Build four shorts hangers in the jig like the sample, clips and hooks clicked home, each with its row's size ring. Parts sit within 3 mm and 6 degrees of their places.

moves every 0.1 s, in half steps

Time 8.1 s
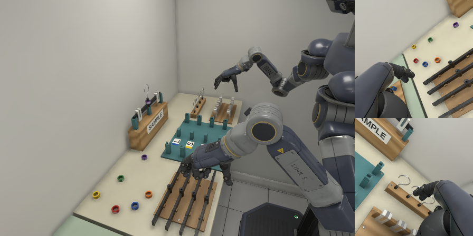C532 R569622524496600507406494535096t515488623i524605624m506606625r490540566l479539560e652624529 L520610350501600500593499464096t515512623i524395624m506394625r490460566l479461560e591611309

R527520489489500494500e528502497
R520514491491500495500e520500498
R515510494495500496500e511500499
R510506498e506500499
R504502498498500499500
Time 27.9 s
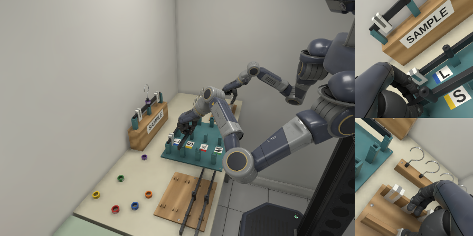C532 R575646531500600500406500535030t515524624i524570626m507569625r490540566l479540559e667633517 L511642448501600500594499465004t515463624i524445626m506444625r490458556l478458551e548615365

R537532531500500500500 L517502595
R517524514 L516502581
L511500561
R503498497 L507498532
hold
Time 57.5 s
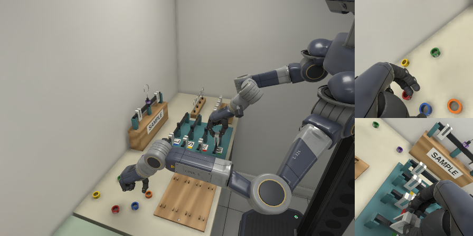C532 R542637436500600500406500535013t515532624i524560625m507560625r490543556l478542551e586606500 L460653375501600500593499464038t515479624i524427625m507426625r490460566l479461560e556609334

L467548470
L489552488e494508516
L500534497
hold
hold
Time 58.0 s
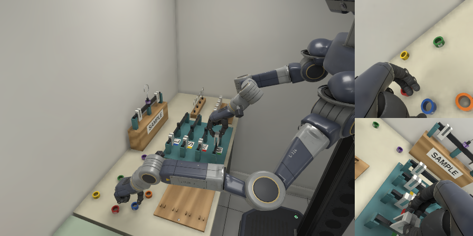C532 R542637436500600500406500535013t515532624i524560625m507560625r490543556l478542551e587606500 L456662372500600500593500464038t515479624i524427625m507426625r490460566l479461560e555610337

L503498503
hold
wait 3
L505496504
R505500504 L506496505
hold
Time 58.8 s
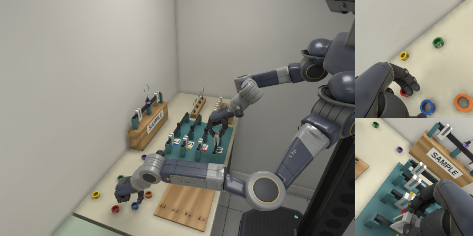C532 R542637436500600500406500535013t515532624i524560625m507560625r490543556l478542551e587606501 L457662373500600500593500464038t515479624i524427625m507426625r490460566l479461560e555611337

hold
R502502501
R503516500502502501500
R503534500503502503500
R501550498
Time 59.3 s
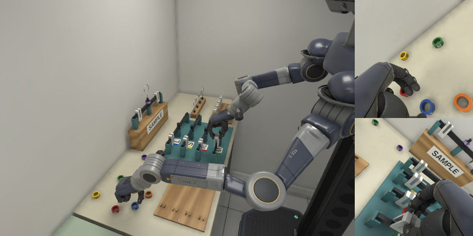C532 R542641436499600501407499535013t515532624i524560625m507560625r490543556l478542551e587608500 L457662373500600500593500464038t515479624i524427625m507426625r490460566l479461560e555611337

R503556500e512522502
R504546501e510516503
R503534503e509514502
R502530501e507512501
R504530501
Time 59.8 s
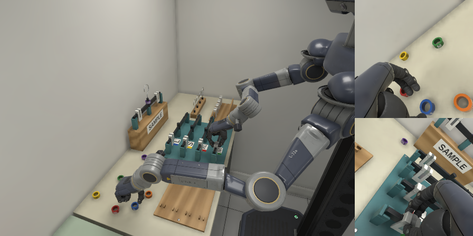C532 R542651436498600501407498535012t515532624i524560625m507560625r490543556l478542551e590612501 L457662373500600500593500464038t515479624i524427625m507426625r490460566l479461560e555611337

R503528503
R503520503
R504500501
R504484501
R503484500
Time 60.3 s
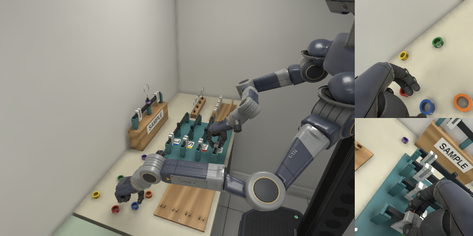C532 R542652436499600501407499536013t515532624i524560625m507560625r490543556l478542551e590613501 L457662373500600500593500464038t515479624i524427625m507426625r490460566l479461560e555611338

L504494501
hold
hold
hold
R502504501t501515496i498493498m499493497 L503518500
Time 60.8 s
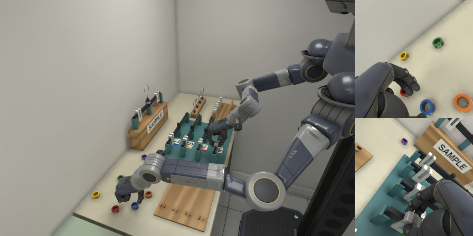C532 R542651436499600501407499535013t515532624i524560625m507560625r490543556l478542551e590612501 L457662373500600500593500464038t515479624i524427625m507426625r490460566l479461560e555611337

R503510503t500505499i499498499m500497499 L504534498t500497500i500504500m500504500
R503508503t500499500i500501500m500501500 L506540499t500496500i500505500m500505500
Rt500498500i501502500m500502500 L504532501
R503500500t500497500i501503500m500504500 L504520501t500496500i500505500m500505500
R503496500t500496500i500504500m500504500 Li500505500m500505500
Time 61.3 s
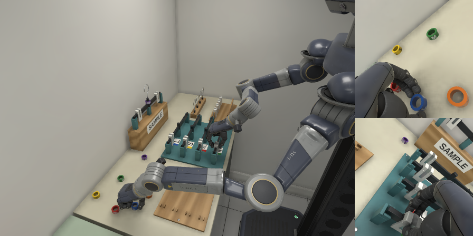C532 R542652436499600501407499535018t515529625i524562625m507562625r490543556l478542551e590613501 L457670372500600500593500464029t515475624i524432625m507432625r490460566l479461560e556614339

R503476500t500494500i500507500m500507500r500498503l501498502 Lt500497500i500505500m500505500
R503456503498500499500t500496500i499506500r500497504l500499503e489478501 Lt500497500i500505500m500505500
R503452513r500499505l501498506e493476512 Lt500501500i500501500m500505500
R505460525498500499500r500499503l500499504 L502494501t501500500i500501500m500501500
R510478545m499501500r500500502 L503472503t501494499i499503499m500501499r500500499l500500499
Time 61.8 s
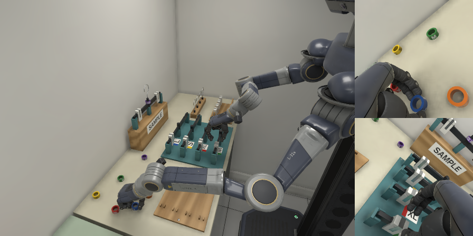C532 R542643438500600500406500535030t515524625i524569625m507569625r490541561l478540556e589609503 L457670372500600500593500464024t515476624i524436626m507438626r490460566l479461560e556614340

R512494564r500500502l500500502 L503444503t501487497i499506498m499503498r500500497l501500497
R515502582r500500502e550504568 L503418500t500488497i499505498e491466482
R516502597r500500502e564502576 L503404503i499506498m500505498r500500497l501499497e488458480
R518502603r500500502l501500502e575502575 L508406515r500500497l501499497
R518502603r500500502e580502569 L516420531t501490498
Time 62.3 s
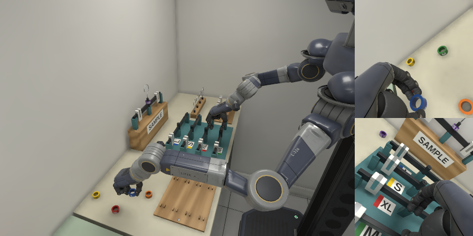C532 R546643461500600500406500535030t515524625i524569625m506570625r490541564l478540558e604610521 L458650374500600500593500464021t515473624i524437625m507437625r490460562l479460556e554606335

R517502602r500500502e584500562 L524448556r500500497l500500498
R517502602e589500553 L531478578t501489498r500499497l500500498
R517502602e591498544 L537494590l500500498
R518502601e589496537 L539498594t501487497i499507498m499506498r500499497l500499498
R518502601e587494530 L539498597t501486496i499508498
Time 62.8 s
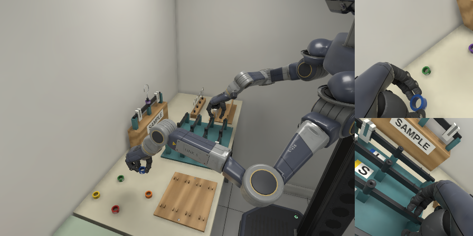C532 R550644489500600500406500535030t515524625i524569625m506570625r490541566l479539560e629610535 L465643394500600500594500465021t515473624i524437625m507437625r490459558l479460553e552605338

R517502602500500500500e583492522 L540500596r500499498l500499499
R515502601e578492515 L539500594l500499499
R515502601e569492511 L539500594r499499499
R515504601500500500500e563492506 L540500596
R516508597e553494502 L539498594
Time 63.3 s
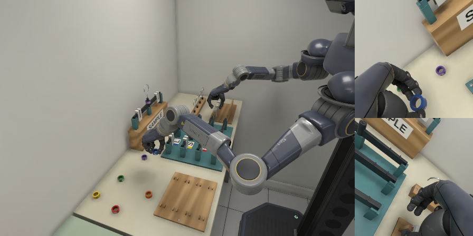C532 R554645517500600500406500535030t515524625i524569625m506570625r490541566l479539560e650608539 L476643421500600500594500465020t515472624i524437625m506437625r490458556l478459551e547606348

R514520571e538502498 L539498594
R510532545e524510494 L540500593
R505524519 L538500592
R502508504 L537500593
L537498593
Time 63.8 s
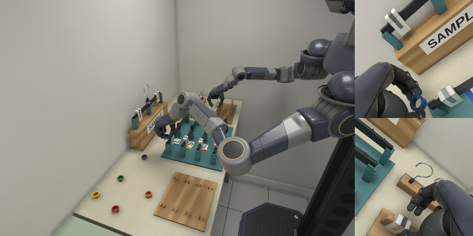C532 R556650529500600500406500535030t515524625i524569625m506570625r490541566l479539560e657609538 L486643447500600500594500465020t515472624i524437625m506437625r490458556l478459551e542605366

L538498592
L540500593e496484580
L538500592e499480582
L533498577
L525498557
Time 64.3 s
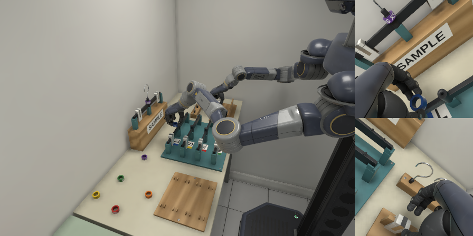C532 R556650529500600500406500535030t515524625i524569625m506570625r490541566l479539560e657609538 L496643472500600500594500465020t515472624i524437625m506437625r490458556l478459551e542601386

L514500530
hold
hold
hold
R501498498 Lt500487497r500499500
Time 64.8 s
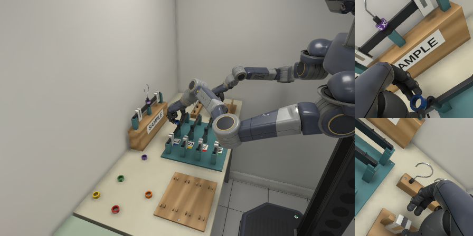C532 R556650529500600500406500535030t515524625i524569625m506570625r490541566l479539560e657609538 L497644476500600500594500465020t515472624i524437625m506437625r490458556l478459551e543601390

hold
hold
hold
hold
hold
R501498496 L501498496
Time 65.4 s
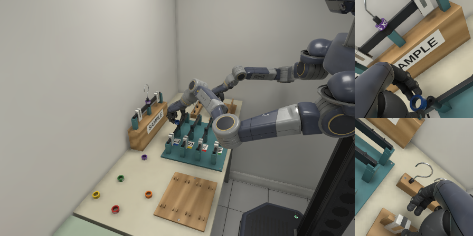C532 R556650529500600500406500535030t515524625i524569625m506570625r490541566l479539560e657609538 L497644476500600500594500465020t514472624i524437625m506437625r490457556l478459551e543601390

R499498494 L501498493
R499498494
L499500494
L500500497
hold
L503498497
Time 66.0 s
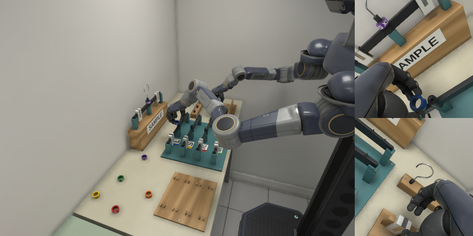C532 R555650529500600500406500535030t515524625i524569625m506570625r490541566l479539560e656609538 L497644475500600500594500465020t514472624i524437625m506437625r490457556l478459551e543601389

R501498496500498500500 L504498493500498500500 B501501498
R502498491 L506498487 B503502495
R500498487500498500500 L507498482500498500500 B506503493
R499500486500496500500 L506500477500496500500 B507504490
R497500485500494500500 L509500474500494500500 B509505487
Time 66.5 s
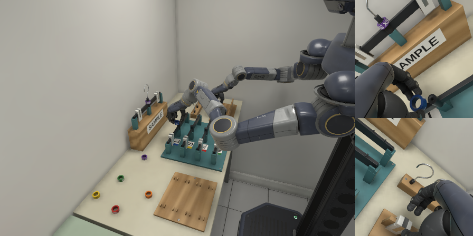C532 R555650528500600500406500535030t515524625i524569625m506570625r490541566l479539560e656609538 L497644475500600500594500465020t514472624i524437625m506437625r490457556l478459551e539602388

R500498482500494500500 L511498471500494500500 B510505485
R502498478500492500500 L514498467498494499500 B512506484
R502498478500492500500 L515500463498492499500e496502473 B512507483
R501498477500492500500 L515498460500492500500 B513507481
R500498474500492500500 L515498460500492500500 B514507481
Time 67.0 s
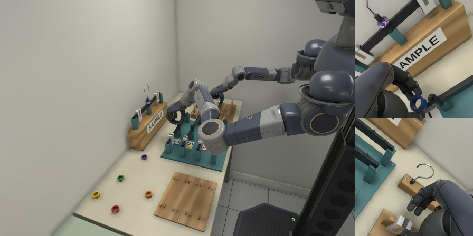C532 R555650528500600500406500534030t515524625i524569625m506570625r490541566l479539560e656610536 L497644475500600500594500465020t514472624i524437625m506437625r490457556l478459551e530604387

R501498477502492501500 L516500462500492500500 B514507481
R499498479500492500500 L514500462500492500500 B513507481
R501498477500492500500 L515498463500492500500 B513507481
R502498478500494500500 L515496466500494500500 B512507483
R500500482500494500500 L513498469498494499500 B511506484
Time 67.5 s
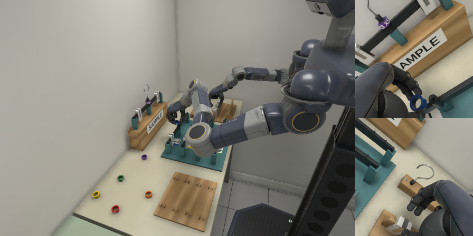C532 R555650528500600500406500535030t515524625i524569625m506570625r490541566l479539560e656610534 L497644475499600500594501465020t514472624i524437625m506437625r490457556l478459551e520607387

R501498483500494500500e496494505 L510500472498494499500 B509505486
R502498486500496500500 L511500478500496500500t502486496 B508504489
R503498490500498500500 L508498481500496500500 B506504491
R502498491500498500500 L506498487 B505503493
L504498493
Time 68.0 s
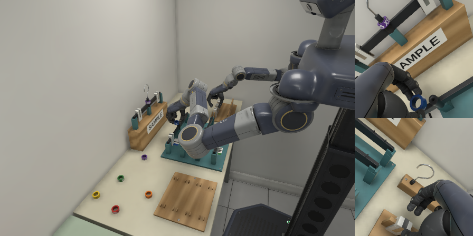C532 R555650528500600500406500535030t515524625i524569625m506570625r490541566l479539560e657610533 L497644475500600500594500465020t514472624i524437625m506437625r490457556l478459551e514609388

hold
hold
hold
hold
L500500497
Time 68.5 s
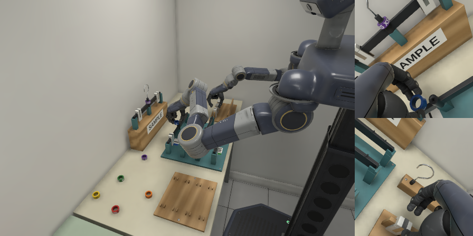C532 R555650528500600500406500535030t515524625i524569625m506570625r490541566l479539560e656610534 L497644475500600500594500465020t514472624i524437625m506437625r490457556l478459551e514609388

hold
hold
hold
R504514498 L508502515t502484495i498509497m500508497
R504528498t500505500i500496500m500496500 L514508527503500500500t502481494i498510497m500509496
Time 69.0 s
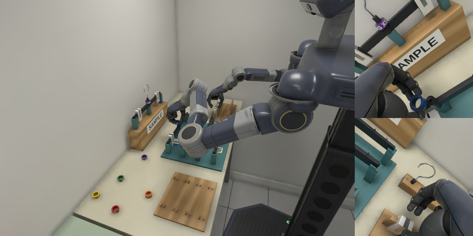C532 R555652528500600500406500535030t515524625i524569625m506570625r490541566l479539560e657610533 L498644477500600500594500465020t514472624i524437625m506437625r490457556l478459551e515609390

R504532501t500506500i500495500m500495500 L514510524
R503528500t500506500i500495500m500495500 L508514515i498511497
Rt500505500i500495500m500495500 L503518505
R501504496t500505500i500495500m500495500 L501522498t501486496i499508498m500507498
R500498497502500501500t500505500i500495500m500495500 L501516496t500495499i500503499m500502499
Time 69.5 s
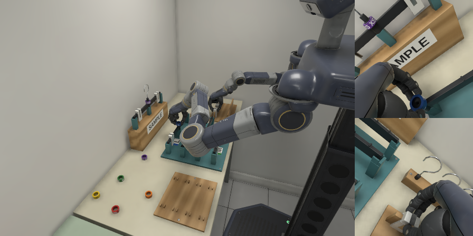C532 R555657528500600500406500535016t515531625i524562626m506562626r490541566l479539560e658613531 L499649480500600501594500465020t514472624i524437626m506437625r490457556l478459551e516611393

R501498498t500501500i500499500m500499500 L503508497t500501500i500499500m500499500
Rt501509497i499496498m500497498r500500499l500500499 L501502498t500502500i500498500m500498500
R501496498t502516494i499493497m500494496r500500497l500500497 L501500498t500503500i500496500m500497500
R501474498t502521492i498490496m500491495 Lt500504500i500496500m500496500
R500448497r500500497 L501496498t501507500i500492500m500492500r500501502l500500503
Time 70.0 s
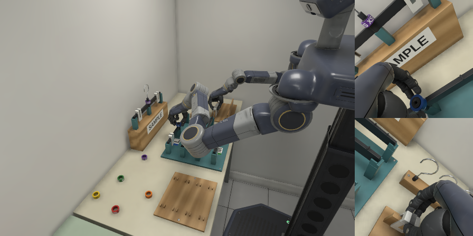C532 R555653529500600500406500535013t515533624i523561625m506561625r490540563l479540557e658613532 L499650480500600501594500465029t514476624i524432626m506433625r490457556l478459551e516612392

R498424496r500500497l501501498e487458525 L500476497t501504500r500502506l500501503
R494410495i499490497m499491497l501501498e477448531 L499458494m500495500r500501504l501502506
R473418483r500500497l501501498e450454532 L494458485l500501503
R447438469r500501497l500500498e423464530 L487468471r500502503l500500503
R425466461e404474522 L476486451r500502504l500500502e492496457
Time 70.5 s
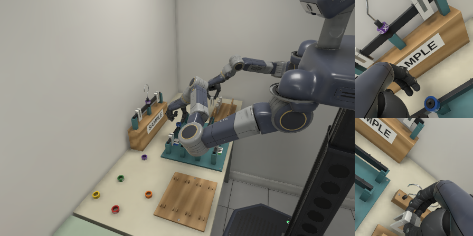C532 R549635525500600500406500535013t515534624i524561625m506561625r490541559l479541554e648601539 L498642477500600501594500465038t515480624i524427626m506427625r490459561l478460556e515609391

R415488455r500501497l500500498e396484510 L464500434e496502437
R412498453e396490500 L457506420e503510422
R413498454e397490492 L455506410r500499501l501500501e509514417
R413498454r500501499l500501499e401488485 L455506408r500499501e515514413
R415498455e404488478 L453506406r500499501e519512417
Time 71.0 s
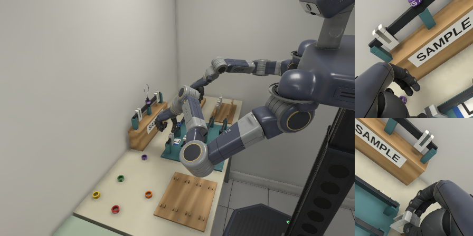C532 R523633512500600500406500535013t515534624i524561625m506561625r490542557l478541552e620597539 L484643453500600501594500465038t515480624i524427626m506427625r490460565l479460559e516612369

R422498459e415490474 L452508408l500501501e524510421
R433502465e429492472 L452508408e527508426
R451514475 L453506409e529504431
R470522483 L453506409e531504437
R488516493 L453506409e532502443
